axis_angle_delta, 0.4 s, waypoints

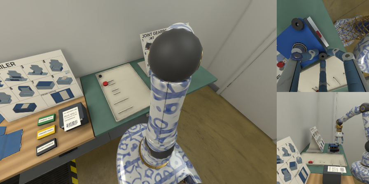R 337 -242 100, 0 0 -100, -47 88 0, 28, tips 0 -22 147, 19 11 147, -19 11 146. Base. Camera 6 118 613, 54 -27 -80, -45 -89 0

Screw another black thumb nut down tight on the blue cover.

position: 0.0 0.0 0.1; rotation: 0.00 0.00 -1.00 3.6; gripper: 1.8; thumb: 0.0 0.6 0.0; index: -0.4 -0.2 0.0; middle: 0.4 -0.2 0.0
base: 0.0 0.0 0.0
